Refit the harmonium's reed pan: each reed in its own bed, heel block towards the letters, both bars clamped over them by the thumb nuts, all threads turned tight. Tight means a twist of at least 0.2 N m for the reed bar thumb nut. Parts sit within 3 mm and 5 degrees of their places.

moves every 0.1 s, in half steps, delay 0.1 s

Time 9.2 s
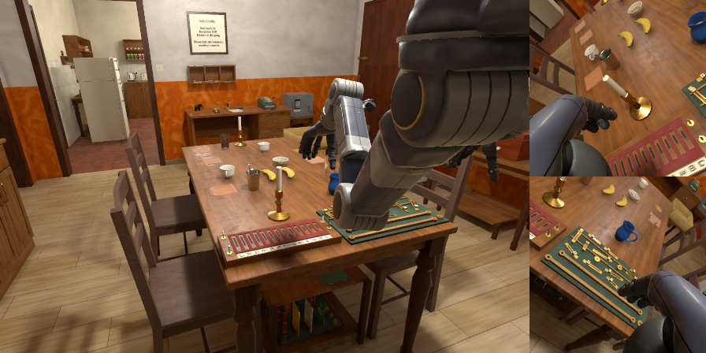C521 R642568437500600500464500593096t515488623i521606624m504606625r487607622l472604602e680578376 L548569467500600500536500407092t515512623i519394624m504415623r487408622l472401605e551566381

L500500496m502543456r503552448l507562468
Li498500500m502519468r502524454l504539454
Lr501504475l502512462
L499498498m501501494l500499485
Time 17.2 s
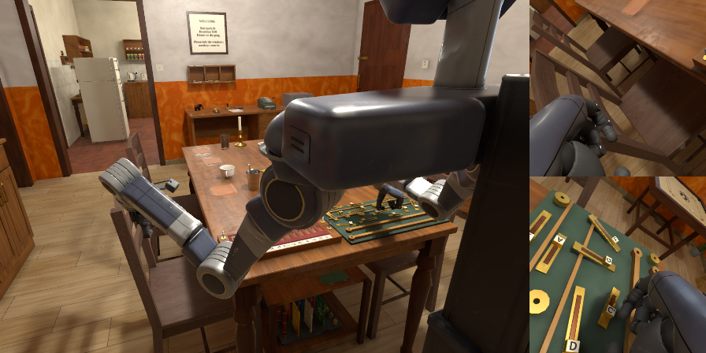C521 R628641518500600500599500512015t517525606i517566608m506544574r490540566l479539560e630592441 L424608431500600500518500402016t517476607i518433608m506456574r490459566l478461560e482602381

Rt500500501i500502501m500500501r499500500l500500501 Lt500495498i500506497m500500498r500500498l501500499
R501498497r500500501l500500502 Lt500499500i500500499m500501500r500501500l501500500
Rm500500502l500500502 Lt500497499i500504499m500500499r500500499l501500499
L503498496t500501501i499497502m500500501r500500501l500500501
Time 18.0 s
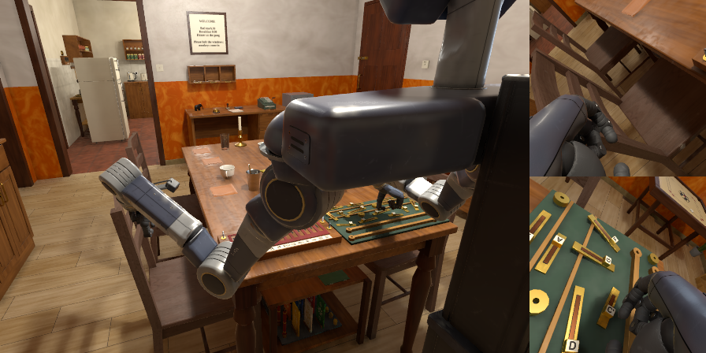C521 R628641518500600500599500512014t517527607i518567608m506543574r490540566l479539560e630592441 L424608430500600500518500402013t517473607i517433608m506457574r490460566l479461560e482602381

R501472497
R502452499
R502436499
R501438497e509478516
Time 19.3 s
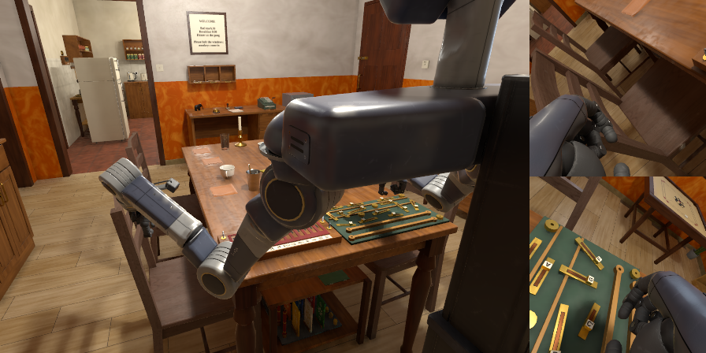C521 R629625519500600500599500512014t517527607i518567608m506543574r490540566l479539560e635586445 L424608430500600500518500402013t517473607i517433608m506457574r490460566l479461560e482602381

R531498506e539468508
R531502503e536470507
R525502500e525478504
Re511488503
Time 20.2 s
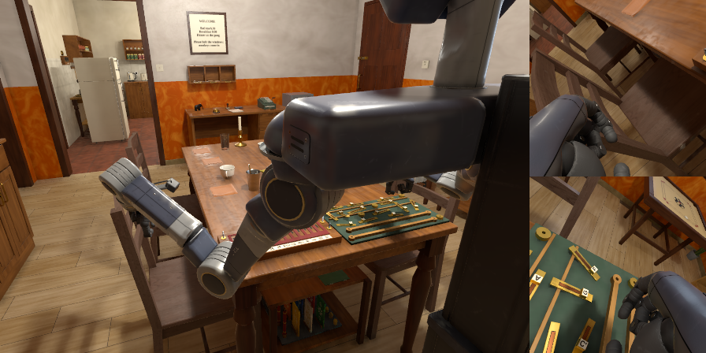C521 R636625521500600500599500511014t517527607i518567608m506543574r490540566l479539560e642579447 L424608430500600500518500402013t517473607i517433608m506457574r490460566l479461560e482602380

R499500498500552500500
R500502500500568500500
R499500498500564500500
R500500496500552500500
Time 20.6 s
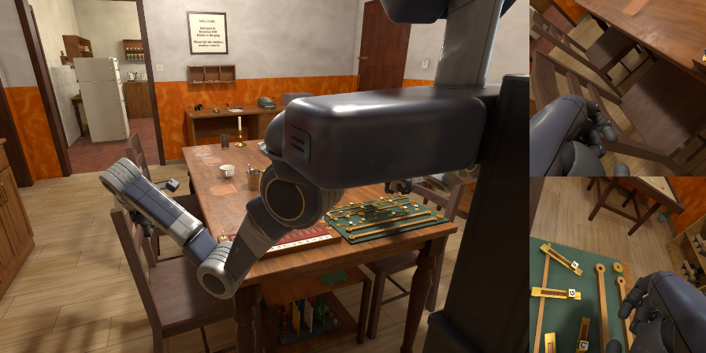C521 R636625521500600500595500468014t517527607i518567608m506543574r490540566l479539560e629571455 L424608430500600500518500402013t517473607i517433608m506457574r490460566l479461560e482602381

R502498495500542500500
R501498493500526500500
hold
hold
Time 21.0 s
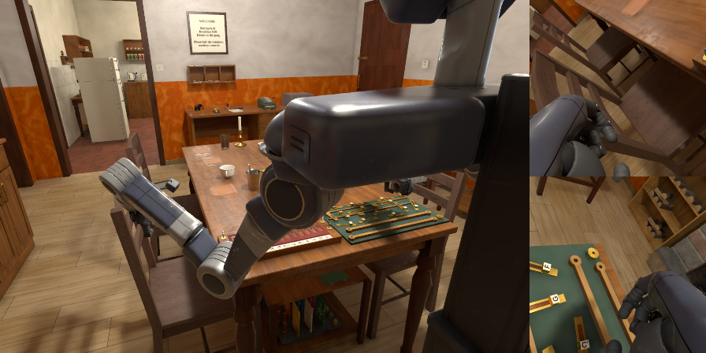C521 R635626521500600500583500445014t517527607i518567608m506543574r490540566l479539560e619562459 L424608430500600500518500402013t517473607i517433608m506457574r490460566l479461560e482602380

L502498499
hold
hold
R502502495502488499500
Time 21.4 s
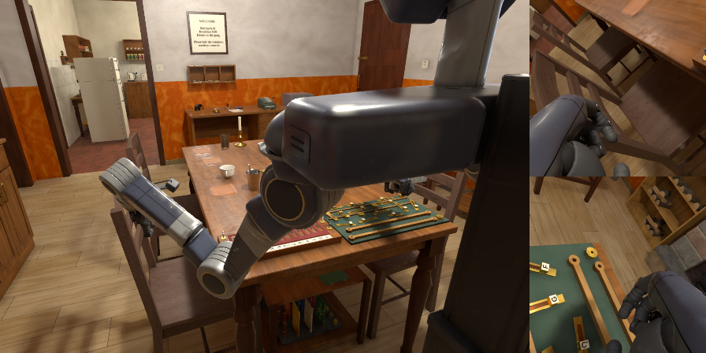C521 R636626521500600500584500445014t517527607i518567608m506543574r490540566l479539560e619562459 L424608430500600500518500402013t517473607i517433608m506457574r490460566l479461560e482602380

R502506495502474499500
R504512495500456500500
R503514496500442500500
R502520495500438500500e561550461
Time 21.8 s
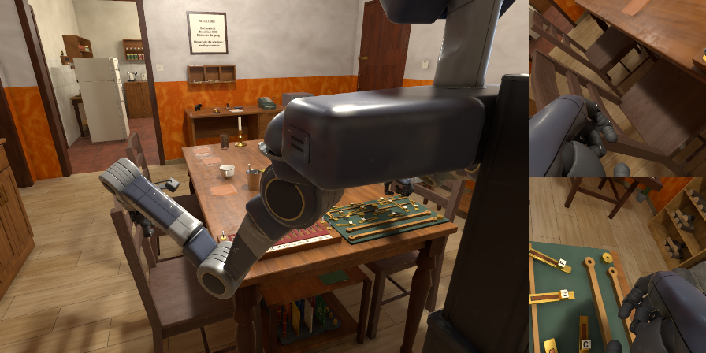C521 R636628520500600500597500474014t517527607i518567608m506543574r490540566l479539560e632576452 L424608430500600500518500402013t517473607i517433608m506457574r490460566l479461560e482602381

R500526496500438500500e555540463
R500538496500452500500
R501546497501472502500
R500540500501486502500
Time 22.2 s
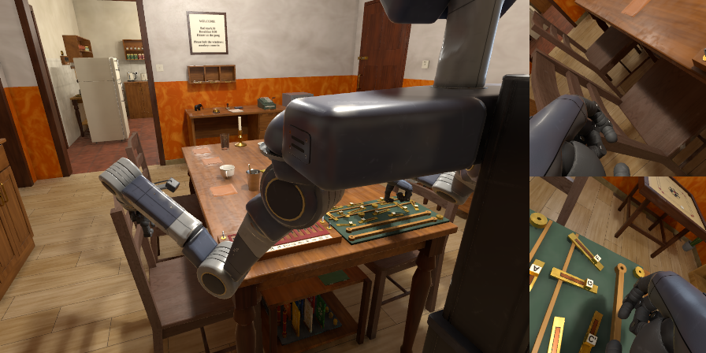C521 R636636520500600500599500510014t517527607i518567608m506543574r490540566l479539560e641584445 L424608430500600500518500402013t517473607i517433608m506457574r490460566l479461560e482602381

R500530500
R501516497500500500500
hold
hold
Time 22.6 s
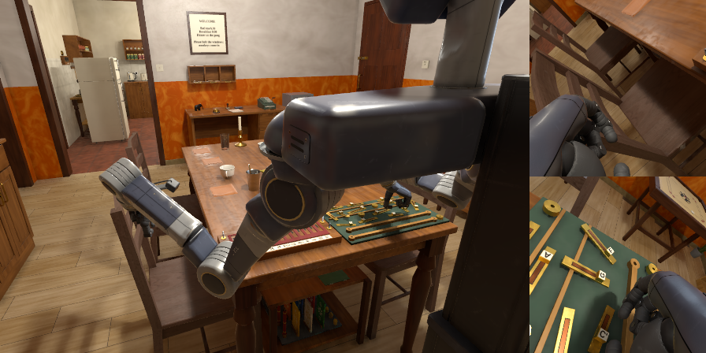C521 R636641520500600500599500512014t517527607i518567608m506543574r490540566l479539560e640585444 L424608431500600500518500402013t517473607i517433608m506457574r490460566l479461560e482602381

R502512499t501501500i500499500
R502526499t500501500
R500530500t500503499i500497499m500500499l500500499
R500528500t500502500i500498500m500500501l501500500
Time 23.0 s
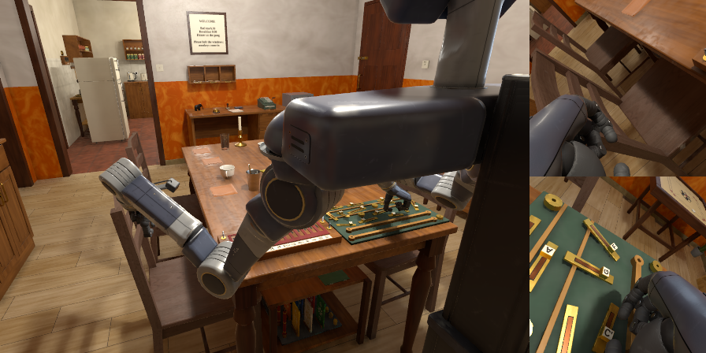C521 R636645520500600500599500512012t517528606i518566608m506543574r490540566l479539560e638586444 L424608430500600500518500402013t517473607i517433608m506457574r490460566l479461560e482602381

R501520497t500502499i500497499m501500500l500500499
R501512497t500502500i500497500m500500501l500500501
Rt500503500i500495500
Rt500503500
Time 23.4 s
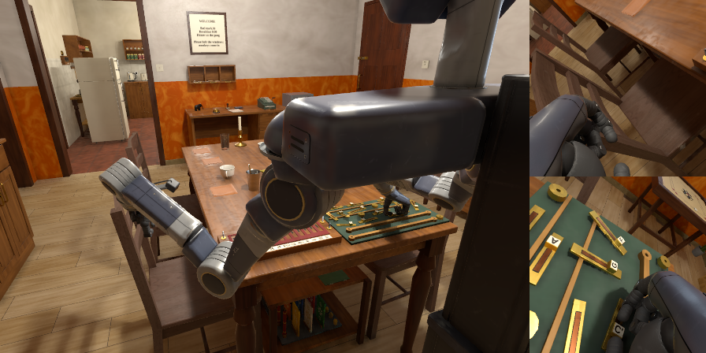C521 R636649520500600500599500512008t517530606i518563607m506543574r490540566l478539560e637586444 L424608430500600500518500402013t517473607i517433608m506457574r490460566l479461560e482602381

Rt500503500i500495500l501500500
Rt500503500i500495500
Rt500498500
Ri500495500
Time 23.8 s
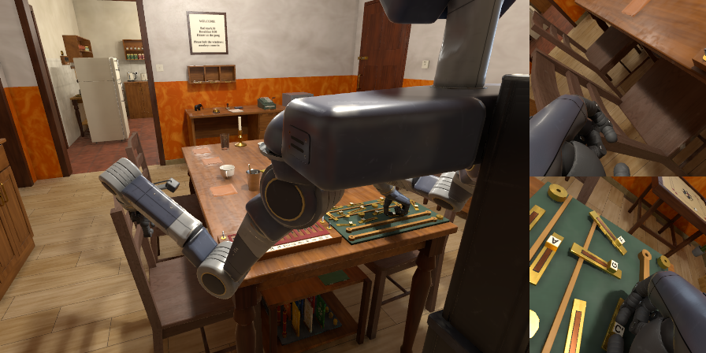C521 R636649520500600500599500512003t517533606i518558608m506543574r490540566l479539560e637586444 L424608430500600500518500402013t517473607i517433608m506457574r490460566l479461560e482602381

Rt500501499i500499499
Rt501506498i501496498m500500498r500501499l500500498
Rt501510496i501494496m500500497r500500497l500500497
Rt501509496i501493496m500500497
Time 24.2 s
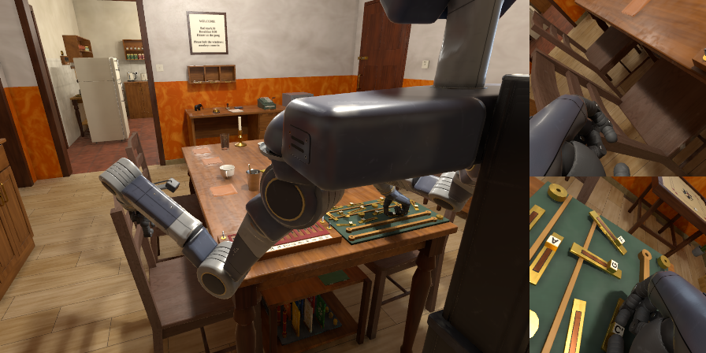C521 R636649520500600500599500512002t517533606i519556607m506543573r490540565l479539559e637587444 L424608430500600500518500402013t517473607i517433608m506457574r490460566l479461560e482602381

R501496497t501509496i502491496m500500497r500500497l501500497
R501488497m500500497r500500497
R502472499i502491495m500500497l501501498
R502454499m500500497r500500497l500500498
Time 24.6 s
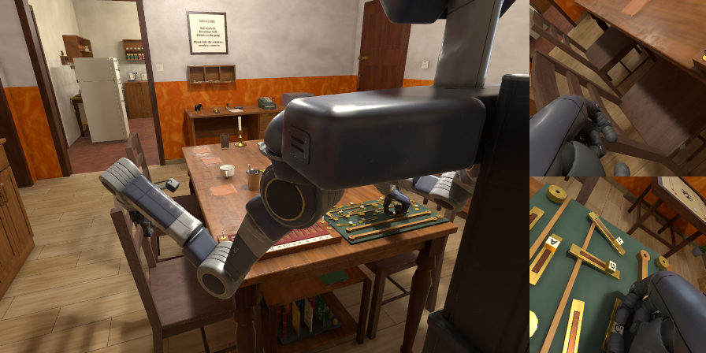C521 R636646520500600500599500512001t518534606i520556608m506543569r490540561l479539555e638586444 L424608431500600500518500402013t517473607i517433608m506457574r490460566l479461560e482602381

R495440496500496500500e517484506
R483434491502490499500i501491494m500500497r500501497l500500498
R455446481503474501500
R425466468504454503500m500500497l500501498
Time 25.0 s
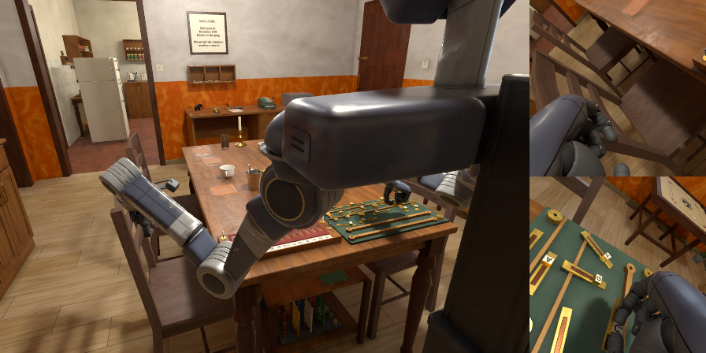C521 R631633518499600502597500522001t518534606i520556608m506543566r491541558l479540553e643585443 L424608431500600500518500402013t517473607i517433608m506457574r490460566l479461560e482602381

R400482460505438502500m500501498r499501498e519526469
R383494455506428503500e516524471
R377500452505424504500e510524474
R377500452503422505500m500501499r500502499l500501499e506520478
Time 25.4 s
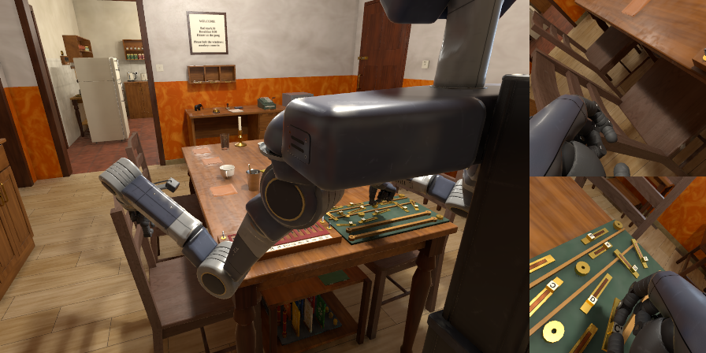C521 R606631509496600505573500569001t518534606i520556608m506544564r490541556l479540552e647591436 L424608430500600500518500402013t517473607i517433608m506457574r490460566l479461560e482602381

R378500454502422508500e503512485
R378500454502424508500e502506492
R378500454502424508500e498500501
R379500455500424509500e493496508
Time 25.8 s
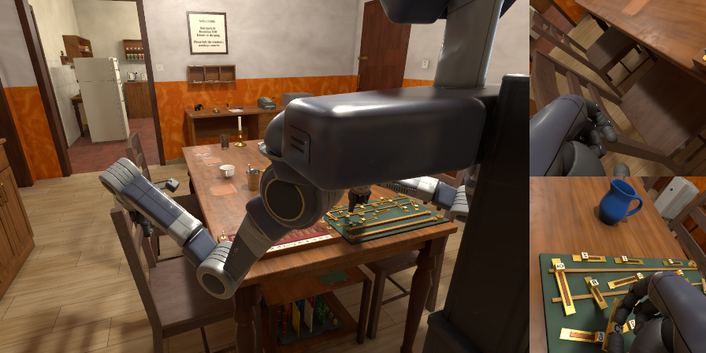C521 R578631498489599502521501598002t518534606i520556608m506545563r490543556l478541551e647593434 L424608430500600500518500402013t517473607i517433608m506457574r490460566l479461560e482602381

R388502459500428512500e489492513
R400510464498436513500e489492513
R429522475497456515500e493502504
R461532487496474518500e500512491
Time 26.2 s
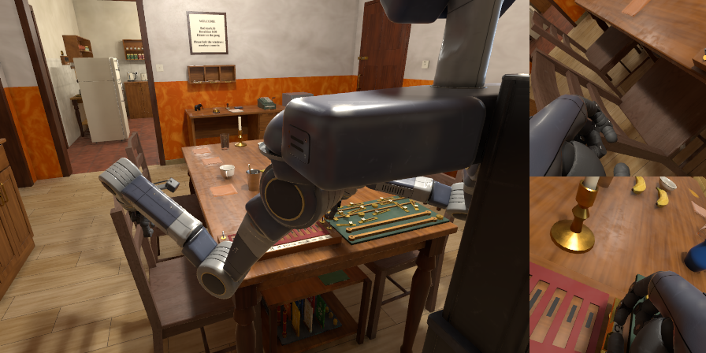C521 R556634490482598494475502597002t518534606i520556608m506545563r490543556l478541551e645592436 L424608430500600500518500402013t517473607i517433608m506457574r490460566l479461560e482602381

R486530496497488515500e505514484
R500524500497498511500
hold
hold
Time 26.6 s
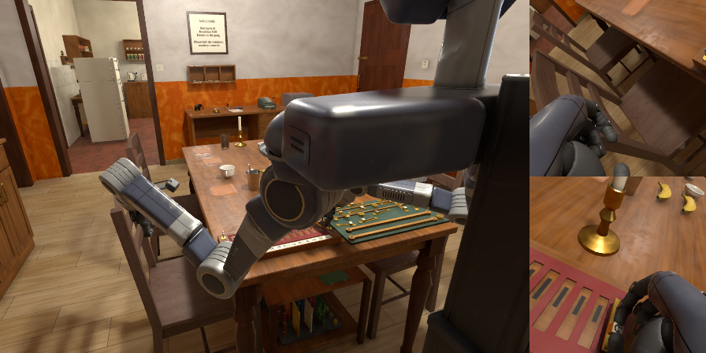C521 R554639490474596490469502595002t518534606i520556608m506545563r490543556l478541551e645594433 L424608430500600500518500402013t517473607i517433608m506457574r490460566l479461560e482602381

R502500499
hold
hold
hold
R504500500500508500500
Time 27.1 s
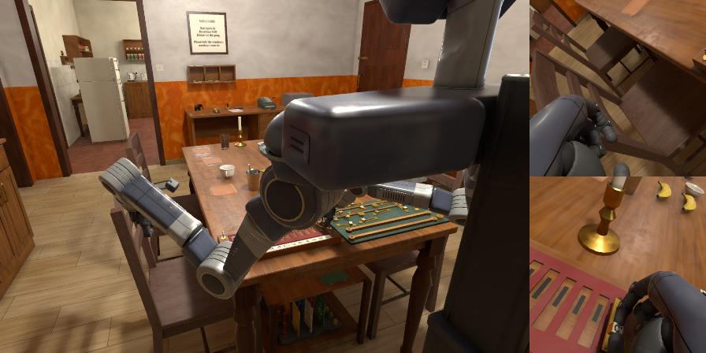C521 R554639490474596490470502595002t518534606i520556608m506545563r490543556l478541551e645594433 L424608430500600500518500402013t517473607i517433608m506457574r490460566l479461560e482602381

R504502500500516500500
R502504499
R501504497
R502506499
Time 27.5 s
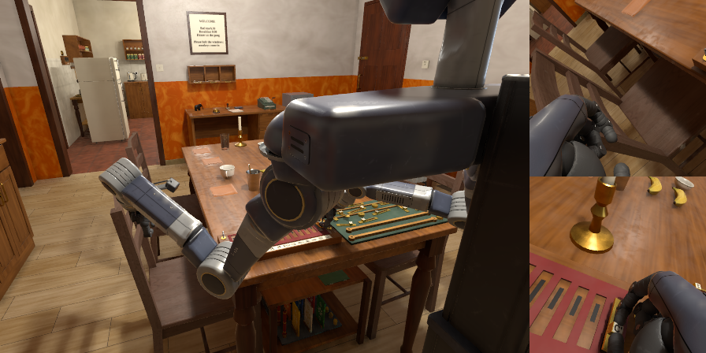C521 R554640490474596492476502597002t518534606i520556608m506545563r490543556l478541551e644596432 L424608430500600500518500402013t517473607i517433608m506457574r490460566l479461560e482602381

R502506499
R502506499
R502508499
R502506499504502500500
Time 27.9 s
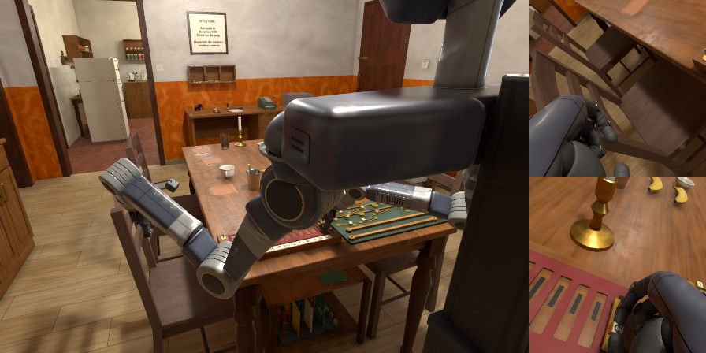C521 R554642490474596492476502597002t518534606i520556608m506545563r490543556l478541551e644597431 L424608430500600500518500402013t517473607i517433608m506457574r490460566l479461560e482602381

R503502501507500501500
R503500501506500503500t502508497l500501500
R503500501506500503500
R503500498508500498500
